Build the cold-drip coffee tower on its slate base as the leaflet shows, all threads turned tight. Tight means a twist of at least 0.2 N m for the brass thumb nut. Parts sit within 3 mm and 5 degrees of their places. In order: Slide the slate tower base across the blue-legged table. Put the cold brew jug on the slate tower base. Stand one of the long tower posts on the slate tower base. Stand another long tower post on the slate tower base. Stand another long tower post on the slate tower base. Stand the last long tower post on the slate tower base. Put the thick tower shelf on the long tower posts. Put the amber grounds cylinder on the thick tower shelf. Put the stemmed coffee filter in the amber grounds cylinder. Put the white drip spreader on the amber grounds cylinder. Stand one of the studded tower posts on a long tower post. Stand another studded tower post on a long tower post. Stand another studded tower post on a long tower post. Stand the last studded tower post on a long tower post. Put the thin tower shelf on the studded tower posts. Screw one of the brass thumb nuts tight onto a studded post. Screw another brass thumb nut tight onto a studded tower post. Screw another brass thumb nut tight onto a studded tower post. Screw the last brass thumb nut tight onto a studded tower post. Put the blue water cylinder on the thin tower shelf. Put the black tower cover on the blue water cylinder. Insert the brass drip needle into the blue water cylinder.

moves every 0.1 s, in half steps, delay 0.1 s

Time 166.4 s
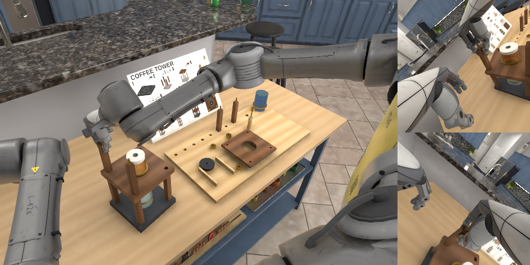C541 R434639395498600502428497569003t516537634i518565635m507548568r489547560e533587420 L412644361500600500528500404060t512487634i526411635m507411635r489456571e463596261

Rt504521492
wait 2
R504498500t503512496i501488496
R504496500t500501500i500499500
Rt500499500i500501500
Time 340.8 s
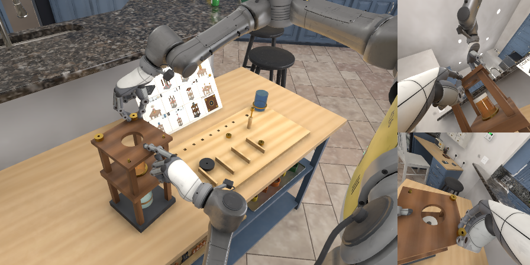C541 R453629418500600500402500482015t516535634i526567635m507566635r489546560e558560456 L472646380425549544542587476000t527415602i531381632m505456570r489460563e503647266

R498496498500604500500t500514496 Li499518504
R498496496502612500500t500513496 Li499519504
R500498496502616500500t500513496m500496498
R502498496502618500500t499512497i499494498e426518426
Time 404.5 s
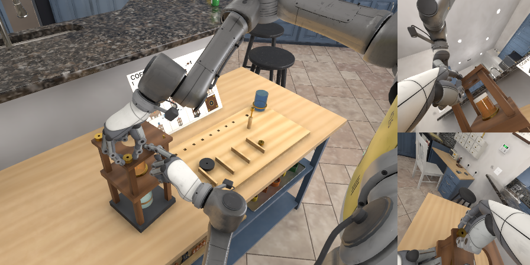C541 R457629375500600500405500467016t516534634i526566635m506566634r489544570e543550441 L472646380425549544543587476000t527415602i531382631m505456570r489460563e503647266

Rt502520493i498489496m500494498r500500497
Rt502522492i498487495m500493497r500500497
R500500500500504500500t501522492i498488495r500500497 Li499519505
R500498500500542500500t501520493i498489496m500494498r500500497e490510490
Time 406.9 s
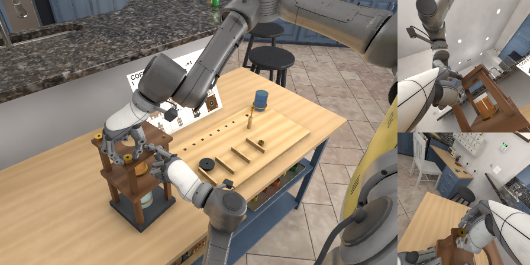C541 R457629375500600501406500467020t516533634i526568636m507569635r489543571e542549440 L472646380425549544543587476000t527415602i531381631m505456570r489460563e503647266

R500500500498506500500t500505499i499497499m500499499
R500498500500542498500t501517494i498492497m500495497r500500497
R502496500500586500500t502520494i498491497m500494497
R502496498500610502500t501519494i498490497m500494498r500500497e463522455
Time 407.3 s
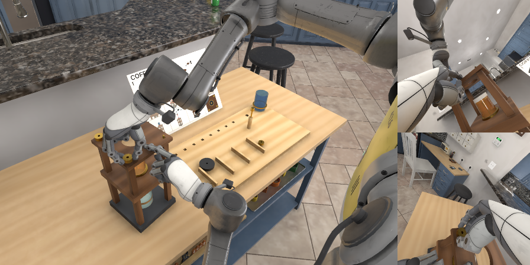C541 R457629375501600500400501497015t516535633i526567635m507566633r489543569e541553439 L472646380425549544543587476000t527415602i531381631m505456570r489460563e503647266

R502496496500616502500t502523491i498487495m499492497r500500497
R502496496502616500500t502526489i498485494m499491496r500500497e445508414 Li499520505
R504498496502614498500t502522492i498487496m499493497
R502498496504614498500t500508498i499495499m500498499r500500501
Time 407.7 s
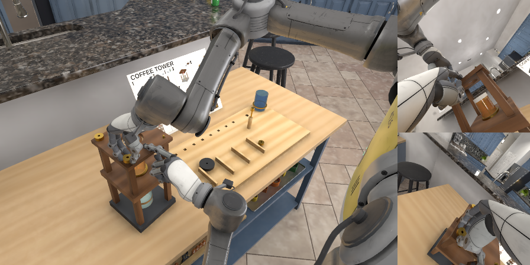C541 R457629374500600498430501572014t516536633i527567635m506565633r489543566e531556424 L472646380425549544543587476000t527415602i531381631m505456570r489460563e503647266

R502498496504610498500t500499500i499501500m501501500r500500502e455526399
R502500498504574500500t500499500m501501500
R500500500504526500500t500499500i499501500m501501500
R502500502502464500500t500499500i500501500
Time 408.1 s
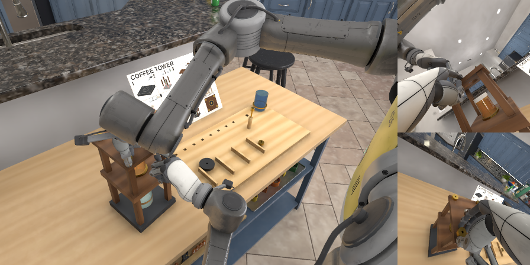C541 R457629374500600500476500597018t516533634i526569635m507567634r489543568e525560411 L472646380425549544542587476000t527415602i532381631m505456570r489460563e503647266

R504498502500416500500t500498500i500503500m500502500e526478565
R506496502500392500500t499496500i500503500m500503500
R504496502500384500500t500497500m500503500e549478594
R502498502498384500500
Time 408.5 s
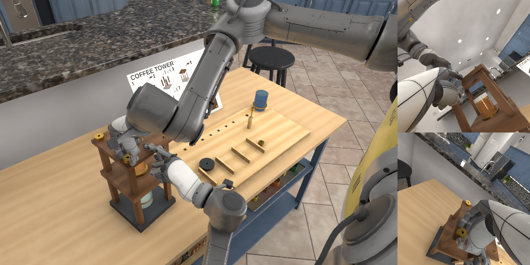C541 R457629374500600501413500549025t515530634i526572635m507571634r489543568e532555427 L472646380425549544542587476000t527415602i531381631m505456570r489460563e503646266

R500496502498384500500t500501500i500499500m500502501r500500504e555488584
R500496504496384500500t501504501i500495500m500498502 L500508500
R500496504496390500500e537470543
R500498504496428502500t501504500i500495500m500496500
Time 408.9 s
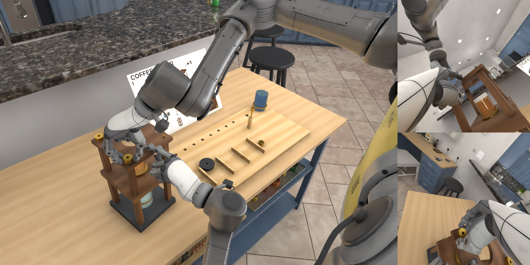C541 R457629375501600501402501479021t516532634i526569635m507570636r489543571e541551439 L472646380425549544542587476000t527415602i531381631m505456570r489460563e503647266

R498498502496470502500t500506498i500497499 Li498520505
Rt502521493i498490497m499491496r500501497
R500500500498506500500t504533486i497484494m499486493r500500497
R502498500500544500500t504533486i497484494m499487494r500500497
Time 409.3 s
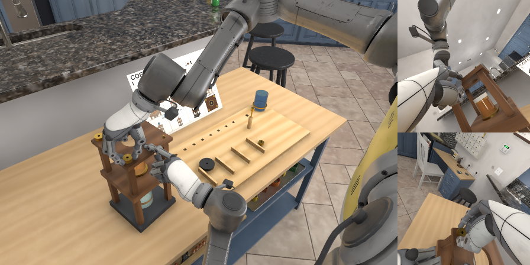C541 R457629375500600500405500468014t516535634i525567635m507565634r489544569e542550441 L472646380425549544543587476000t527415602i531381631m505456570r489460563e503647266

R502496498500586500500t503532487i497483494r500500497
R500496498500610502500t503530488r500500497e461524453
R502496496502616502500t502527489i498484494m500491496r500500497
R502496496502616500500t502523491i499487496m500493497r500501497e445508414
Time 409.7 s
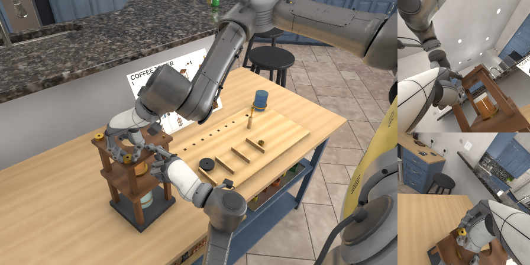C541 R457629375500600499407501537014t516536634i525567635m506565634r489543565e536555433 L472646380425549544543587476000t527415602i531381631m505456570r489460563e503647266

R504498496502616500500t501517494i499491497m500495498r500500498
R502498496504616498500t500506498i499497499m500498499r500500501e449518398
R502500496504610498500t500499500i499500500m500499500
R500500498504574498500i499500500m499500500
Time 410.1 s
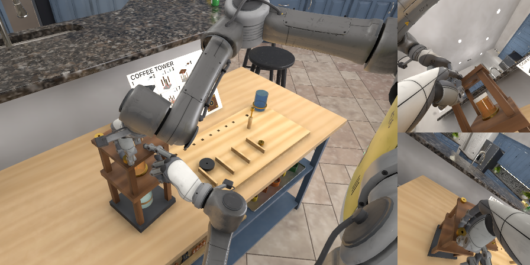C541 R457629374500600499464501593017t516534634i526568635m507566634r489544565e526559414 L472646380425549544543587476000t527415602i531381631m505456570r489460563e503647266

R500500500502526500500i499501500
R502498502502464500500t500500499m500501500
R504498502502416500500t500498500i500503500m500502500e526478565
R506498502500392500500t499494500i500506500m501506500r500500502
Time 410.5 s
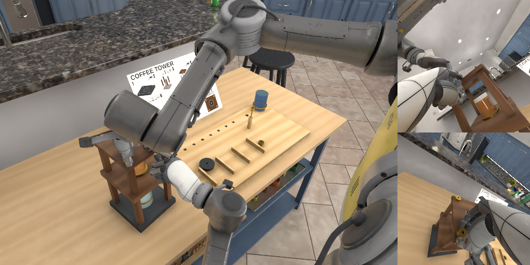C541 R457629374500600500441500581021t516532634i525571636m506569635r489544565e528558417 L472646380425549544542587476000t527415602i531382631m505456570r489460563e503647266

R506496502498386500500t499494500i501505500m501507500r500499504e549476594
R502496502498384500500t499496500i501502500r500500504
R500496504498384500500t500502501i501498500m500500501r500500504e555488584
R500496504498384502500t501505501i500495500m500496501
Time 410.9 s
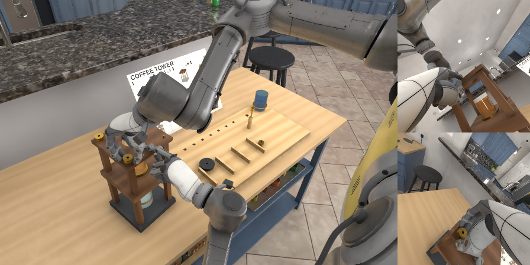C541 R457629374501600501402501520030t515528634i526574636m507574635r489543570e537554435 L472646380425549544542587476000t527415602i531381631m505456570r489460563e503647266

R500498504496388502500t501505500i500494500e537470543
R498498502496426502500t501505500i500494500m500495500
R498498502t500504499i500498499m500498499
Rt502517495i499493498m499492497r500500498
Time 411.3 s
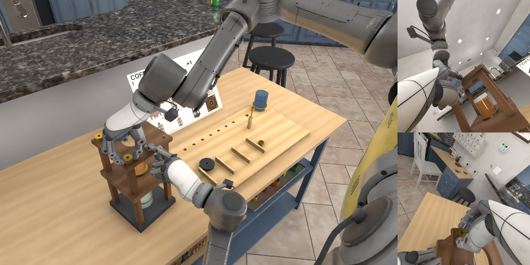C541 R457629375500600501406500467019t516533635i526568636m507569635r489543571e542549440 L472646380425549544542587476000t527415602i531381631m505456570r489460563e503647266

R502500500498500500500t503531488i498486495m499487494r500500497
Rt504535484i497483493m499485493r500500497
Rt503532485m500488494r500500497
Rt503531487i497483494m500489495r500500497
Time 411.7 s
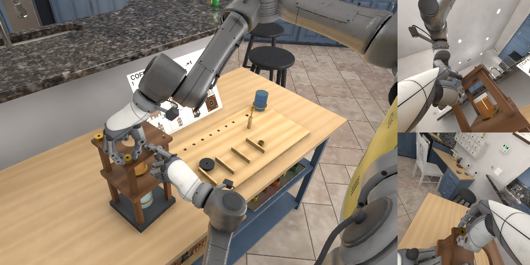C541 R457629375500600500406500467013t516536633i526568635m506565633r489544567e543549441 L472646380425549544543587476000t527415602i531381631m505456570r489460563e503647266

Rt503528489r500500497
R500498498500506500500t502526490i498485495m500491496r500500497 Li499520505
R502498498500542500500t502523491i498488496m500493497r500501497
R502496496500584500500t501519493i498490497m500495498r500501497
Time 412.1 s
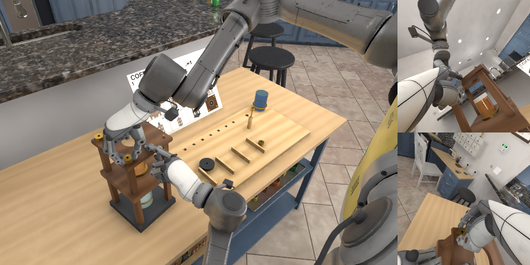C541 R457629375500600500401500487014t516536634i527567635m507565634r489544563e542551440 L472646380425549544543587476000t527415602i531381631m505456570r489460563e503647266

R500496496500610500500t501516495i498492498e460526451
R500496494502616500500t501515495i497491497m499495498r500501498
R502496494502616500500t501515495e445508414
R504496494502616500500t500512497i499493498m500497499
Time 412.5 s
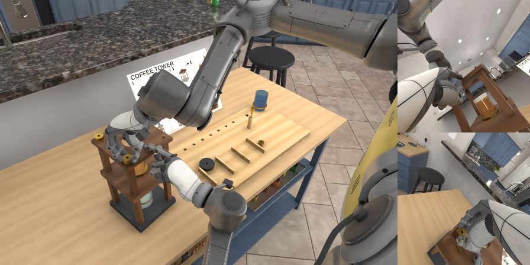C541 R457629374500600498417501556015t516535634i525568635m506566634r489545561e533556429 L472646380425549544542587476000t527415602i531381631m505456570r489460563e503647266

R502498496504616500500t500504499i500497499m501499499
R502498496504610498500t500499500i501500500m501500500r500499501e455512397
R502498496504574498500m500501500e469492419
R500498498504526498500t500499500i500501500e487484462
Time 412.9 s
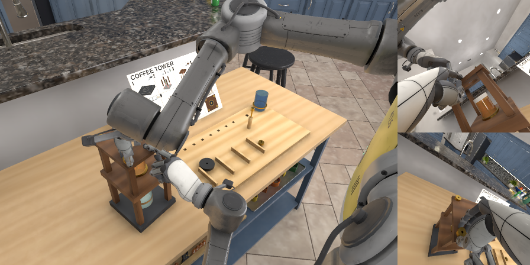C541 R457629374500600499474501597018t516534634i527569635m507568635r489545562e525558411 L472646380425549544542587476000t527415602i531381631m505456570r489460563e503647266

R502498502502464500500
R504500502500416500500t500498500i500503500m500501500
R506498504500392500500t499494500i500505500m500505500r500500502
R504496502498384500500m500506500r500499506
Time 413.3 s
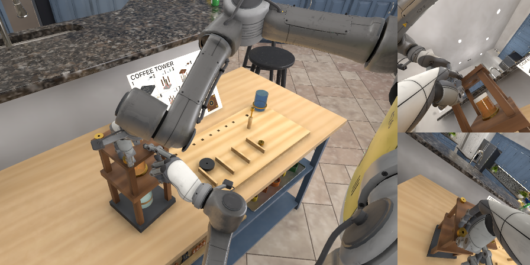C541 R457629374501600501433500574024t515531634i527572635m507571635r489544562e529554421 L472646380425549544542587476000t527415602i531381631m505456570r489460563e503647266

R502496502498384500500i499502500m500505500r500499506e553490592
R502498502498384502500t500503500i499498500m500500501r500499507 Li499520504
R500498504496386502500t501506500i499495500m500496501e550488570
R500498504496390500500i500495500
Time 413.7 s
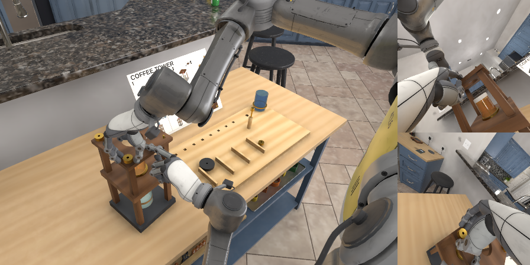C541 R457629374501600501401501489023t515532634i525571636m507572636r489543571e540551437 L472646380425549544543587476000t527415602i532382631m505456570r489460563e503647266

R498496504498426502500t501504500i500495500m500495500 Li498519505
R500500502t500501500i500499500m500499500 Li498520505
Rt501510497i499496499m500495498r500501499 Li498520505
R500500500498506500500t502523492i499491496m500491495r500500497 Li498520505
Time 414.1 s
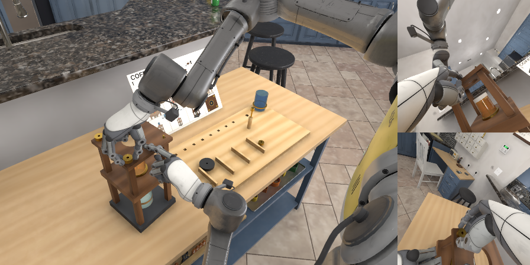C541 R457629374500600501406500467019t516533634i525568635m507569635r489543571e542549440 L472646380425549544543587476000t527415602i531381631m505456570r489460563e503647266

R500498500498542498500t502523492i499490497m500490496r500500497
R500496498498586500500t502526490i498488496m499491496r500500497e477522473
R502496496500610500500t503532486i497484494m499488495r500500497
R502496496502614502500t504534484i497483493m499487494r500500497
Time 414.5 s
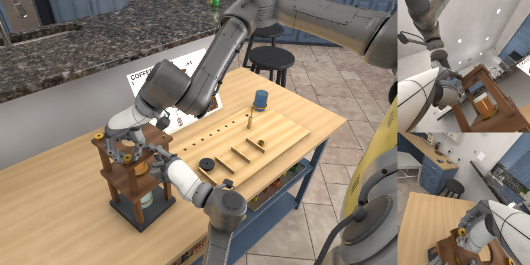C541 R457629374501600499404501527014t516536633i525567635m506566634r489543566e538552436 L472646380425549544543587476000t527415602i531381631m505456570r489460563e503647266

R502496496502616500500t504534485i497481493m500486494r500500497e445512414
R502496496502616500500t503527489i498485495m500489496
R502498496504616500500t501510497i499494499m500496499r500500501
R502498496504612498500t500500499i500501500m499500500e455524397
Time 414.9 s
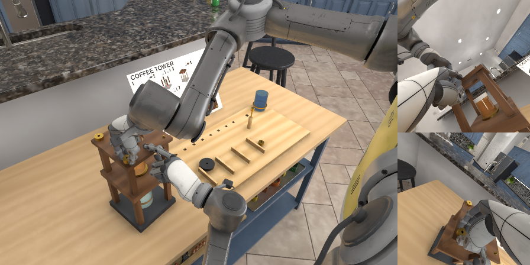C541 R457629374499600499455501590016t516535634i526568635m507566634r489543565e528557419 L472646380425549544543587476000t527415602i531381631m505456570r489460563e503647266

R502498496504574498500t500499500m499501500 Li499520506
R500498498502526498500i500501500
R502500502502464500500t500499500m500500499
R504500504500416500500t500498500i500502500m500501499 Li498520505
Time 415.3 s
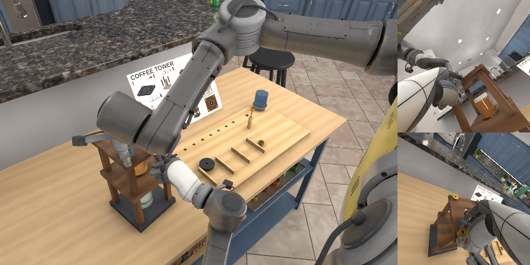C541 R457629374500600500458500591019t516533634i526570636m506569634r489543566e526557413 L472646380425549544542587476000t527415602i532381631m505456570r489460563e503647266

R506498504500392500500t499496500i500504499m501503499e539476587
R506496502500386500500t500497500i500503499 Li498519505
R504496502498384500500i500501500e553486592
R500498502496384500500t500500501i500501501m500502502r500500506
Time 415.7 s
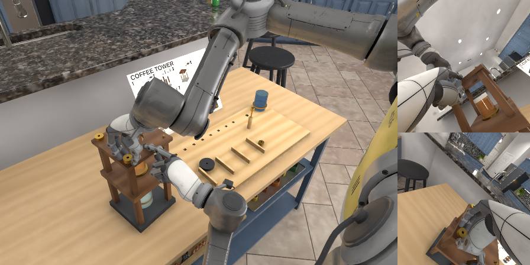C541 R457629374501600501408500540025t515530634i526573635m507571634r489543566e535553430 L472646380425549544542587476000t527415602i531381631m505456570r489460563e503647266

R500498504496384500500t500503501i500497501m500498502e550488570
R500498504496390502500i500496500r500500504e537470543
R498496504496428502500t501504500i500494500m500495500 Li498518504
R498498502496472502500t500505499i500497499m500498499
